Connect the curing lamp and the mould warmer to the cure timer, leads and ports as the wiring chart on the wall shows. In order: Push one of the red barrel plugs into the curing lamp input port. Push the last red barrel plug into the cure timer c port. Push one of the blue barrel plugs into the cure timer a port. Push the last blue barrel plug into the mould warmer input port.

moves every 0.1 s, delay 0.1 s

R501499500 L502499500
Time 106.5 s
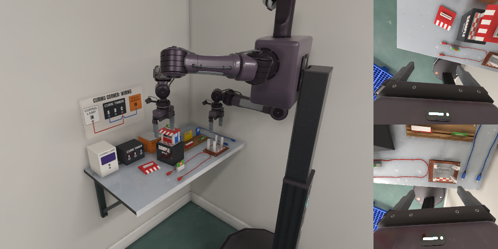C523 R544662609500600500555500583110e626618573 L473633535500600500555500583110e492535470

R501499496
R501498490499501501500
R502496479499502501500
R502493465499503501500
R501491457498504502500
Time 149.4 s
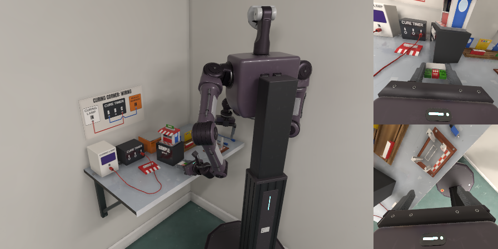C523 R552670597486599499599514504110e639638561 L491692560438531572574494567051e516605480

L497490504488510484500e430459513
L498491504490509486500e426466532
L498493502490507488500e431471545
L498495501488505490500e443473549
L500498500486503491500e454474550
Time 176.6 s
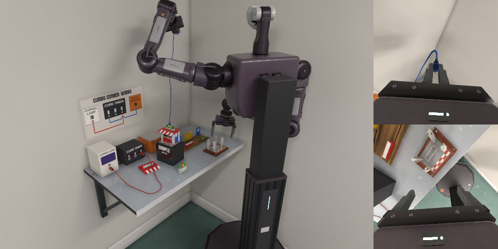C523 R552670597487599499599514504110e639638561 L486522650517544588596474495012e457546544

hold
hold
hold
hold
hold
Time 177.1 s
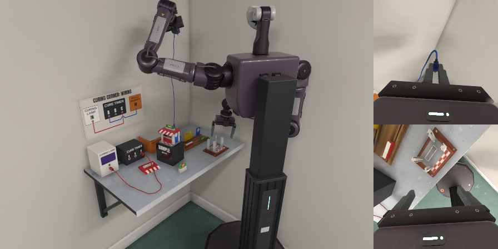C523 R552670597487599499599514504110e639638561 L486522650517544588596474495012e457546544

hold
hold
hold
hold
hold
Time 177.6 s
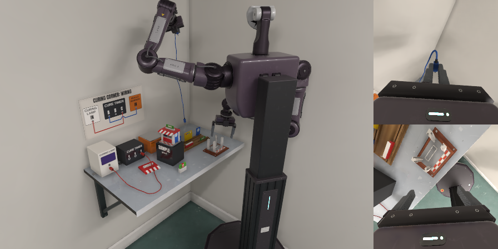C523 R552670597487599499599514504110e639638561 L486522650517544588596474495012e457546544

hold
hold
hold
hold
hold
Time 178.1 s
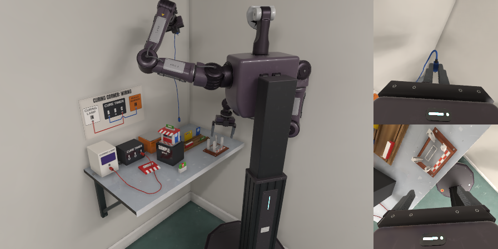C523 R552670597487599499599514504110e639638561 L486522650517544588596474495012e457546544

hold
hold
hold
hold
hold
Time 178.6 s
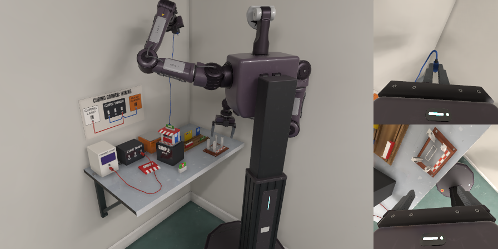C523 R552670597487599499599514504110e639638561 L486522650517544588596474495012e457546544

hold
hold
hold
hold
hold
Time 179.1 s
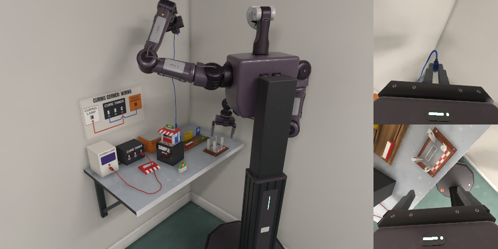C523 R552670597487599499599514504110e639638561 L486522650517544588596474495012e457546544

hold
hold
hold
hold
hold
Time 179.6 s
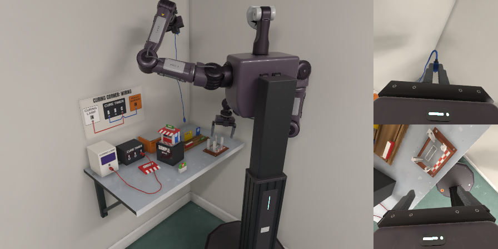C523 R552670597487599499599514504110e639638561 L486522650517544588596474495012e457546544

hold
hold
hold
hold
hold
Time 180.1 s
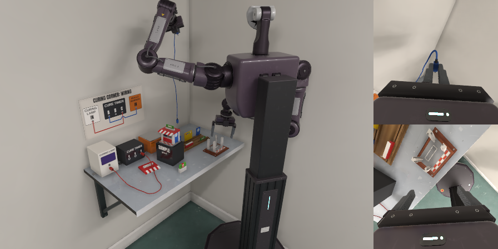C523 R552670597487599499599514504110e639638561 L486522650517544588596474495012e457546544

hold
hold
hold
hold
hold
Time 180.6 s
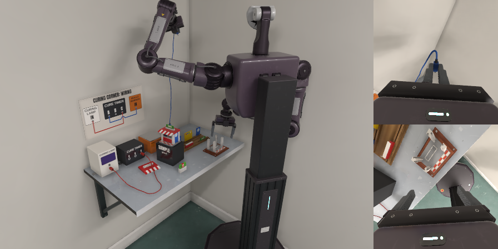C523 R552670597487599499599514504110e639638561 L486522650517544588596474495012e457546544

hold
hold
hold
hold
hold
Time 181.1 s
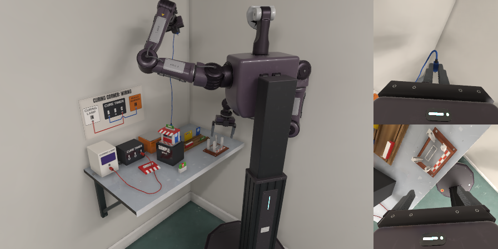C523 R552670597487599499599514504110e639638561 L486522650517544588596474495012e457546544

hold
hold
hold
hold
hold
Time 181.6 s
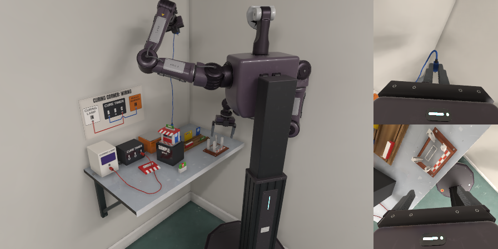C523 R552670597487599499599514504110e639638561 L486522650517544588596474495012e457546544

hold
hold
hold
hold
hold
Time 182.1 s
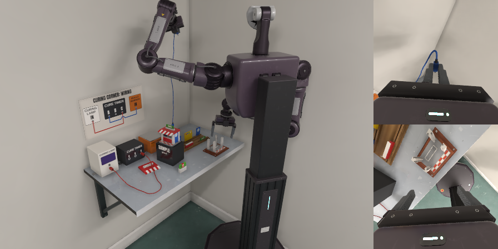C523 R552670597487599499599514504110e639638561 L486522650517544588596474495012e457546544

hold
hold
hold
hold
hold
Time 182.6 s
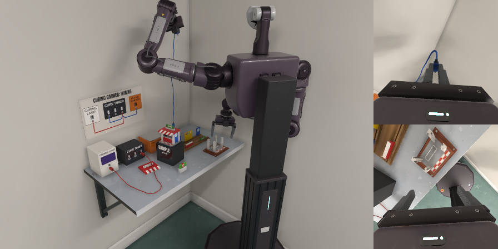C523 R552670597487599499599514504110e639638561 L486522650517544588596474495012e457546544

hold
hold
hold
hold
hold
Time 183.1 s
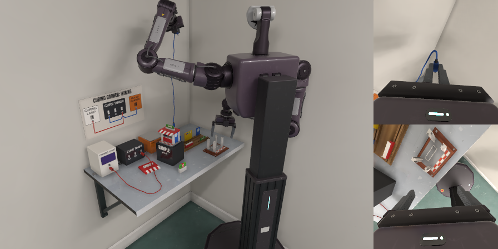C523 R552670597487599499599514504110e639638561 L486522650517544588596474495012e457546544

hold
hold
hold
hold
hold
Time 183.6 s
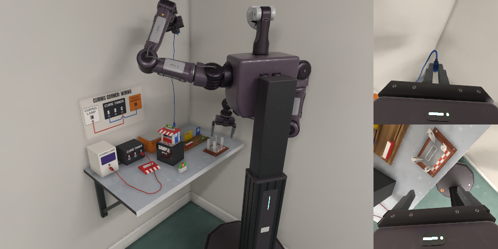C523 R552670597487599499599514504110e639638561 L486522650517544588596474495012e457546544

hold
hold
hold
hold
hold
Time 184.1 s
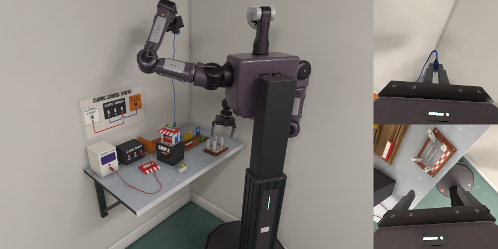C523 R552670597487599499599514504110e639638561 L486522650517544588596474495012e457546544

hold
hold
hold
hold
hold
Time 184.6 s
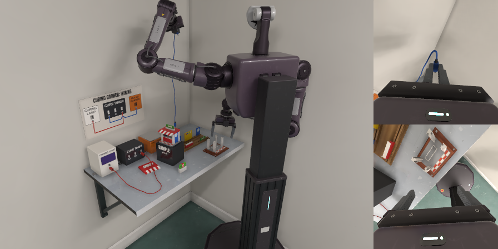C523 R552670597487599499599514504110e639638561 L486522650517544588596474495012e457546544

hold
hold
hold
hold
hold
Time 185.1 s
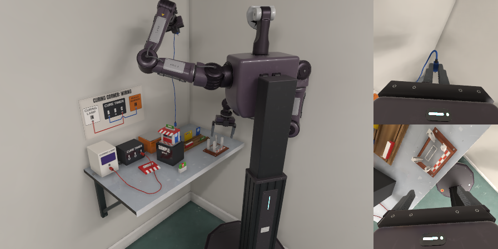C523 R552670597487599499599514504110e639638561 L486522650517544588596474495012e457546544

hold
hold
hold
hold
hold
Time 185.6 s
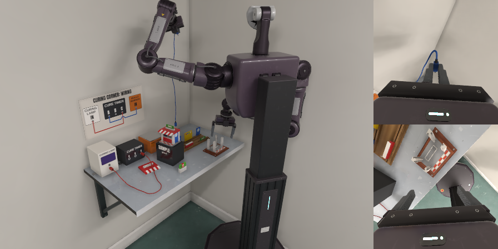C523 R552670597487599499599514504110e639638561 L486522650517544588596474495012e457546544

hold
hold
hold
hold
hold
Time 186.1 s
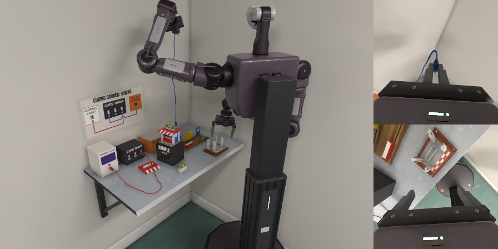C523 R552670597487599499599514504110e639638561 L486522650517544588596474495012e457546544

L501504496500501501500
L499510493500502502500
L496518487501503504500
L494525482501504505500
L493530479500505506500
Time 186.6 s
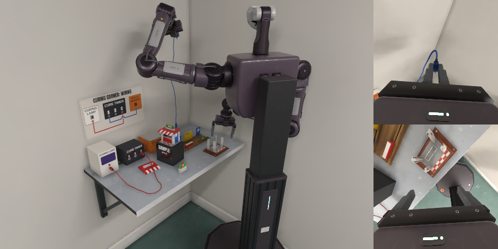C523 R552670598486599499599514504110e639638561 L485528646518544588597478492012e457550540

L492531478500506507500
L489530474500507507500
L484528469499507508500
L480524463499508509500
L477522459499508510500
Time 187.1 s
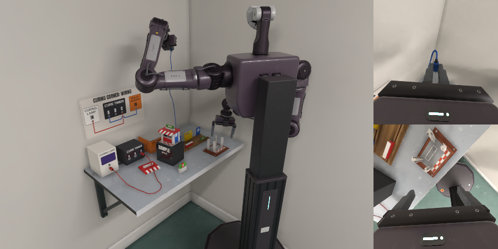C523 R552670597486599499599514504110e639638561 L477545632522547586598492480012e458562521

L475522458499508511500
L476522458499508511500e515511469
L476521459499508510500e520501464
L475521459500508510500e524492460
L475521458500508511500e528486462
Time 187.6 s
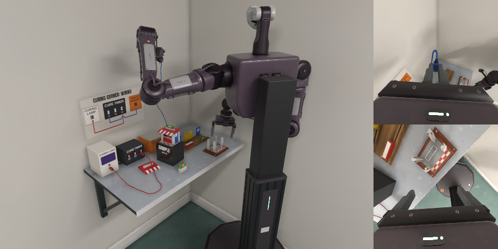C523 R552670597487599499599514504110e639638561 L462558609525552581593510465012e466569502

L476521458500507511500e530479463
L477524460499508510500e529471469
L477527461497509510500e522470480
L478532464495510511500e514470492
L480537466492511511500e507469500
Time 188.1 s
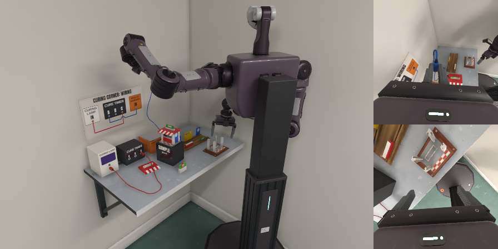C523 R552670597486599499599514504110e639638561 L448572587527559576582527450012e482557484

L481538466491512511500
L481538466491512511500
L481539466492511512500
L480539466493511513500
L480538465494511513500
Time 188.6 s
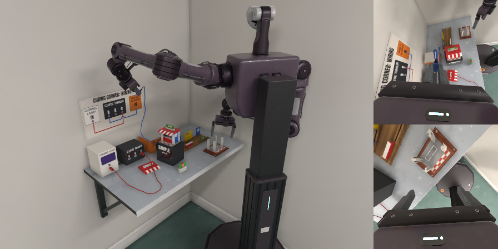C523 R552670598486599499599514504110e639638561 L436594569528576559562533429012e484541486

L480538465494511514500
L479537466495511514500
L479537467496510514500
L479538467497510514500
L480537468498510514500
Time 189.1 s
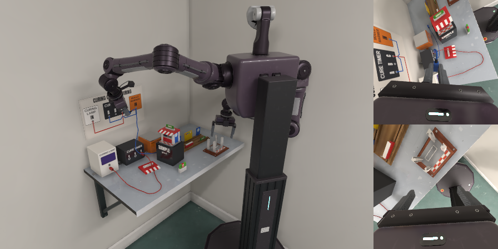C523 R552670597486599499599514504110e639638561 L424615550518586547537538415012e483535490

L484538474498511513500
L490541484496513512500
L499544498494515511500
L507546509492516510500
L511547515491517510500e483512513
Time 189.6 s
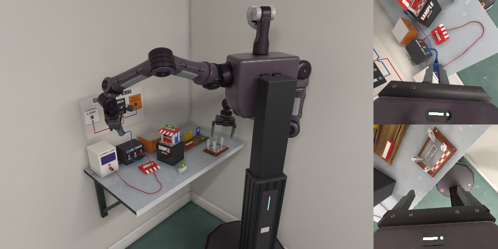C523 R552670597486599499599514504110e639638561 L418639542509592537505537407012e479538492

L513547517491518510500e482514515
L512547518492519511500e481514518
L511547517493519512500e481515520
L512547517494519512500e482517520
L512547518495520513500
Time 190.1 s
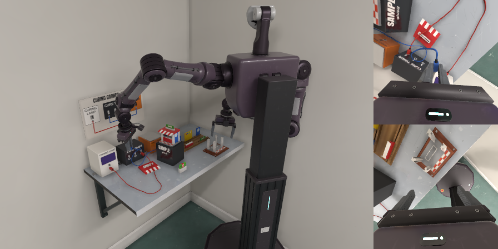C523 R552670597486599499599514504110e639638561 L424666551500598520465519408012e469545501

L511546519496520513500
L510544518497519513500
L506538516498515511500
L503530513500511508500
L501519508500506504500
